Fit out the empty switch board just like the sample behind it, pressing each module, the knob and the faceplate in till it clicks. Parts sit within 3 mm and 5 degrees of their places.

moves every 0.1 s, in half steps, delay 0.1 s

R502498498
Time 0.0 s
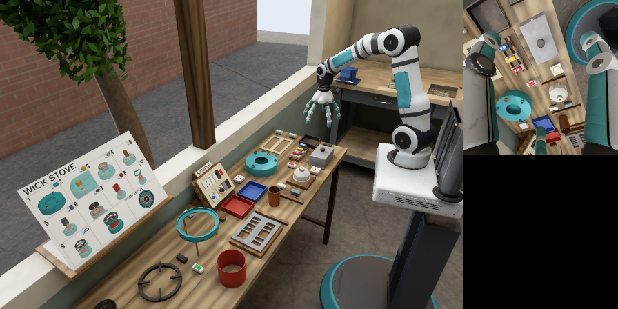C533 R606696625500600500462500408158t500410647i585472647m553573647r447573647l415472647e648583547

B501503500
B505511500
B509522500
B514533500
B518542500
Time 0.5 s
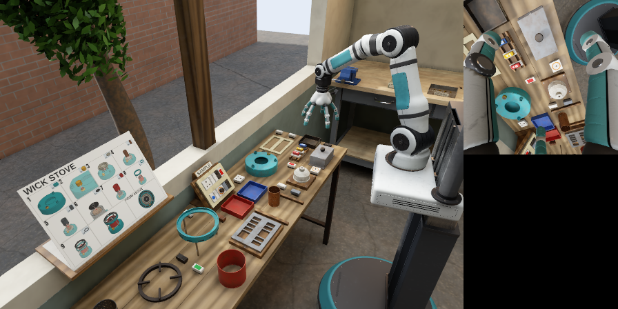C533 R602696620500600500462500408158t500410647i585472647m553573647r447573647l415472647e644583543

B521549499
B523554499
B524557499
B525559500
B525559500
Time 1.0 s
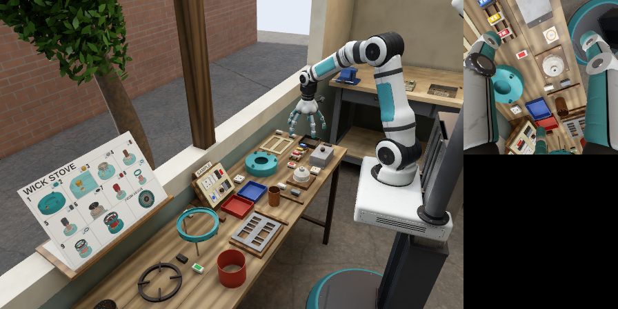C533 R579695598500600500461500408158t500410647i585472647m553573647r447573647l415472647e623583522

B523556500
B521551499
B519545499
B516537500
B512528500
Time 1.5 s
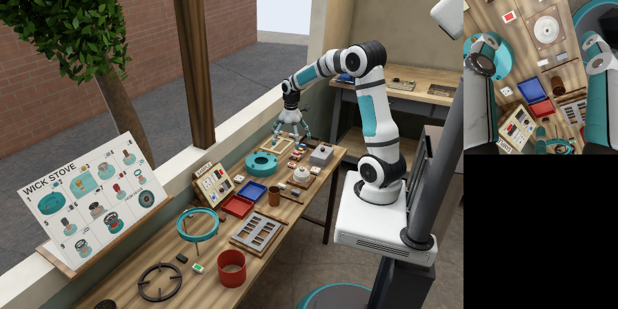C533 R557695576501600500461500408158t500410647i585472647m553573647r447573647l415472647e600583500

B507517500
B503507500
hold
hold
hold
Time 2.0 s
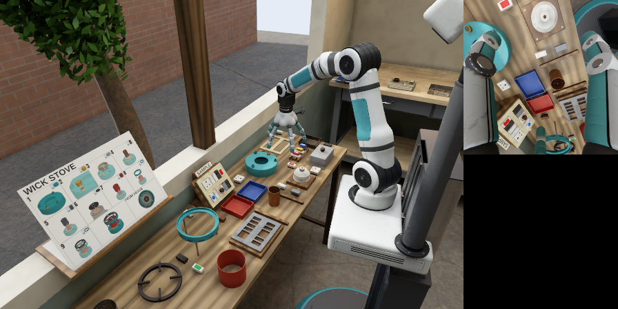C533 R552695572500600500461500408158t500410647i585472647m553573647r447573647l415472647e594583494

hold
hold
R502508498e500510500
R502524498e500524500
R502538498e500536502
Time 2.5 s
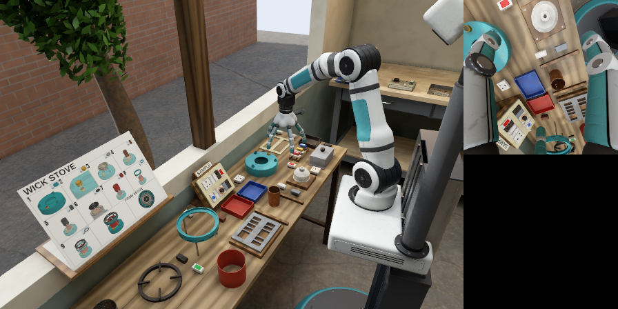C533 R552697572500600500461500408158t500410647i585472647m553573647r447573647l415472647e594584494

R502546500e497542504
R502548500e499544504
R502542498e500542500
R502538498e500540498
R500536498e500540498
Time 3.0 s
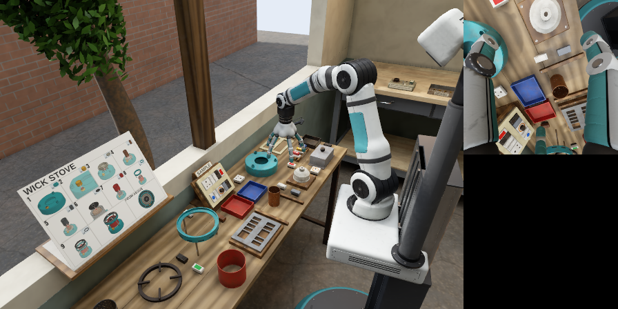C533 R552710572500600500461500408158t500410647i585472647m553573647r447573647l415472647e593595494

R500530498e501540496
R502516498e503530494
hold
hold
hold
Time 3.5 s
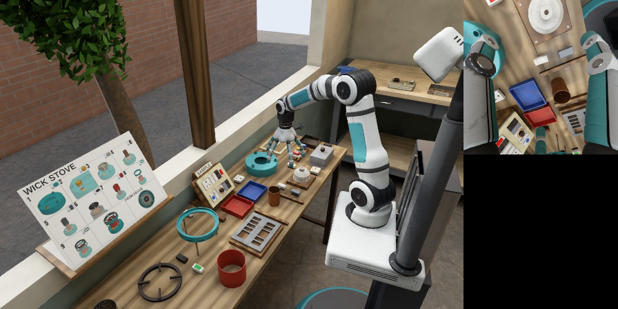C533 R552715572500600500461500408158t500410647i585472647m553573647r447573647l415472647e594603493

hold
hold
R500492498t500504500i496501500m498497500r502497500l504501500
R500486500t500507500i493502500m496494500r504494500l507502500
R500486500t500510500i491503500m494492500r506492500l509503500
R500490500t500510500i491503500m494492500r506492500l509503500
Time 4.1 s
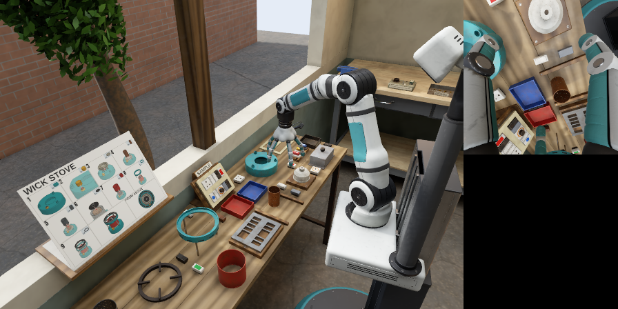C533 R552714572500600500461500408158t500413647i583473647m551571647r449571647l417473647e594603493

R494496501t500509500i490503500m494492500r506492500l510503500
R485502504t500506500i490503500m494492500r506492500l510503500
R479508505500502500500t500505500i490504500m494491500r506491500l510504500
R474510508t500505500i490504500m494491500r506491500l510504500
R470512509500502500500t500506500i490504500m494491500r506491500l510504500
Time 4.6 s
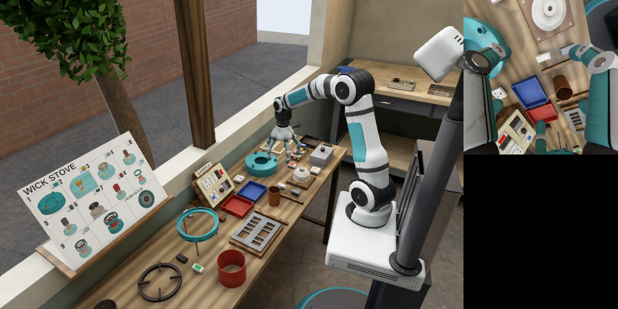C533 R549714573501600500461500408126t500427647i566478647m541557647r459557647l434478647e592604494

R466514508t500507500i489503500m493491500r507491500l511503500
R464514510500502500500t500508500i489503500m493491500r507491500l511503500
R462514510500504502500t500509500i489503500m493491500r507491500l511503500
R462514510t500509500i489504500m493491500r507491500l511504500
R463514512502502500500t500509500i489504500m493491500r507491500l511504500
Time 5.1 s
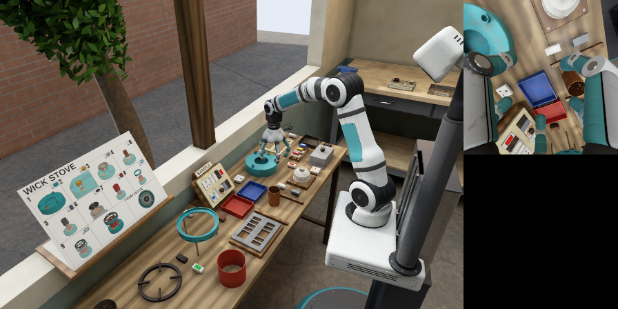C533 R539718576501600499459500409096t500438647i551483647m531543647r469543647l449483647e587608500

R464514510502504500500t500509500i495502500m497496500r503496500l505502500
R464514510t500509500i495502500m497495500r503495500l505502500
R464514510500502500500t500510500
R462516510500504500500t500506500
R462514510t500506500
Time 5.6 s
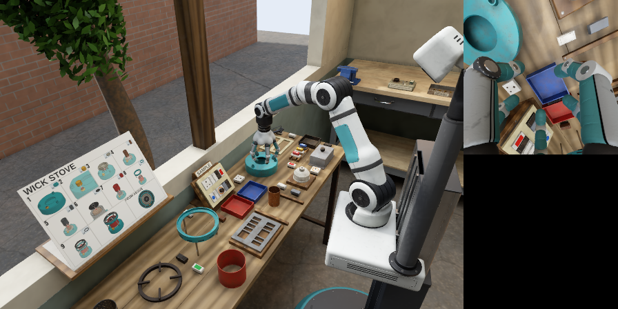C533 R528722579501600500456500410072t500453647i540487647m525534647r475534647l460487647e580613505

R463514512500504502500t500504499i495501499m497496499r503496499l505501499
R463514512i499500500m499500500r501500500l501500500
R464516510502504500500t500501500
R462516510502504500500
R462516510m501501500r499501500
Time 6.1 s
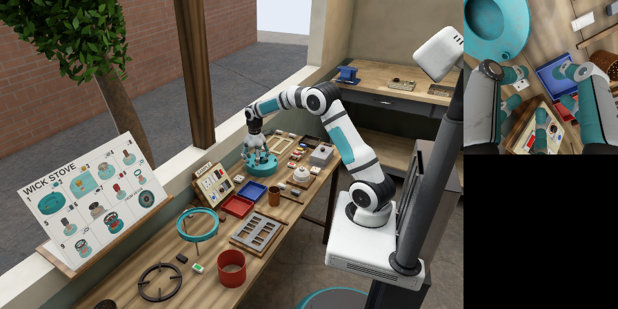C533 R518726582500600499454500411064t500459646i538488647m523532647r477532647l463488647e573620510

R464516510500502502500
R466516510500504502500
R466518510500504500500
R466520508
R466522508502502500500
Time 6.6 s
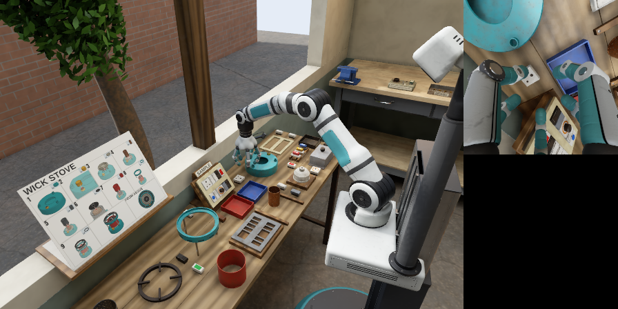C533 R507732585500600500450500413066t500459647i538488647m524533647r476533647l462488647e567628514

R470522509502504502500
R475522506
R479520505500502500500
R485520504
R491520503
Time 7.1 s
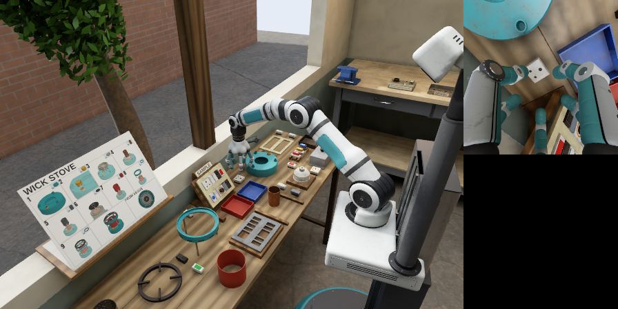C533 R498739588500600500448500414066t500459647i538488647m524533647r476533647l462488647e561636518

R496518499
R500512500
R502506498
hold
hold
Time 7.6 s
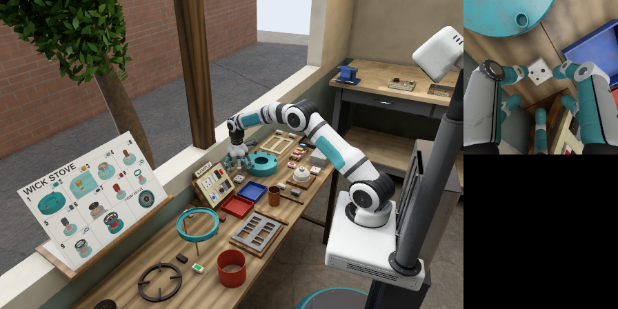C533 R497743588500600500448500414066t500459647i538488647m524533647r476533647l462488647e559639519

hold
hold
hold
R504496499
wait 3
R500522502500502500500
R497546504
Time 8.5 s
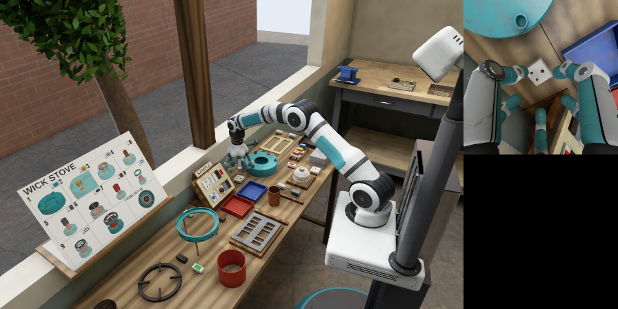C533 R497743588500600500448500414066t500459647i538488647m524533647r476533647l462488647e560639519

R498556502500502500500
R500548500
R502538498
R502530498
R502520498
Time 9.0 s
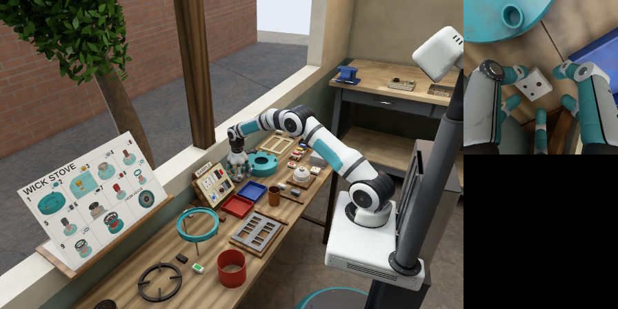C533 R497756589501600500447500415066t500459647i538488647m524533647r476533647l462488647e557646522

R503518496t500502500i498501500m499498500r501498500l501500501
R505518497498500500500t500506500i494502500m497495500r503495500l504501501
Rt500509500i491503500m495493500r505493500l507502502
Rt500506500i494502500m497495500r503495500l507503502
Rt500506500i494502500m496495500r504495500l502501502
